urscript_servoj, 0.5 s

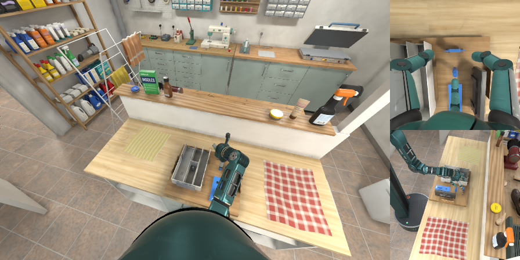R joints 31 14 96 43 -75 101, 542 -177 150, 39 -15 -91, -71 -68 -19, 82, tips 0 -55 153, 40 23 153, -41 23 153. Torso joints 836. Base. Camera 108 -1 869, 66 -2 -75, -3 -100 0
servoj([0.5342, 0.2420, 1.6830, 0.7528, -1.3084, 1.7712])
rq_move(113)
set_thumb([0.000, -0.055, 0.153])
set_index([0.040, 0.023, 0.153])
set_middle([-0.041, 0.023, 0.153])
set_torso([0.836])
set_base([0.000, 0.000, 0.0000])

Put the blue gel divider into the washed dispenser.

servoj([0.5281, 0.2357, 1.6767, 0.7613, -1.2944, 1.7558])
rq_move(176)
set_thumb([0.000, -0.035, 0.153])
set_index([0.026, 0.015, 0.153])
set_middle([-0.026, 0.015, 0.153])
